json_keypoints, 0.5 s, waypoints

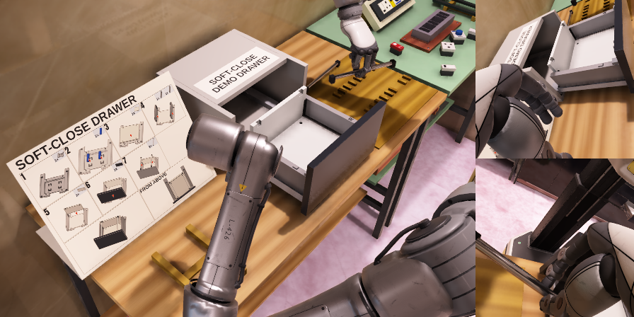R 564 -389 195, 0 -1 -100, -91 41 0, 6, tips 16 37 134, 25 60 135, 6 59 135, -11 47 60. L 503 193 263, 0 0 -100, -56 83 0, 46, tips 13 -20 134, 25 -82 136, 6 -82 135, -11 -82 131. Base. Camera 66 668 976, 47 -52 -71, -74 -67 0
{"right": {"points": [563.7, -387.6, 314.5, 575.8, -393.9, 194.6, 551.7, -383.2, 194.5], "thumb": [16.3, 36.9, 134.4], "index": [25.0, 59.9, 135.4], "middle": [5.6, 59.1, 135.0], "ring": [-10.8, 46.8, 60.2]}, "left": {"points": [503.2, 193.8, 382.7, 484.7, 220.6, 262.6, 521.9, 166.0, 262.8], "thumb": [13.5, -19.7, 134.3], "index": [24.7, -82.0, 135.6], "middle": [6.3, -82.0, 135.3], "ring": [-11.2, -82.4, 131.3]}, "base": [0.0, 0.0, 0.000]}

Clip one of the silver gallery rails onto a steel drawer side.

{"right": {"points": [570.4, -316.8, 352.7, 575.7, -324.6, 232.7, 564.7, -307.8, 232.8], "thumb": [17.3, 58.9, 126.4], "index": [23.7, 49.3, 131.3], "middle": [5.5, 47.6, 129.1], "ring": [-10.8, 46.9, 60.2]}, "left": {"points": [503.0, 193.5, 382.9, 484.6, 220.4, 262.8, 521.9, 165.8, 263.0], "thumb": [13.8, -19.5, 134.3], "index": [24.7, -82.4, 135.6], "ring": [-11.2, -82.2, 131.3]}, "base": [0.0, 0.1, 0.000]}
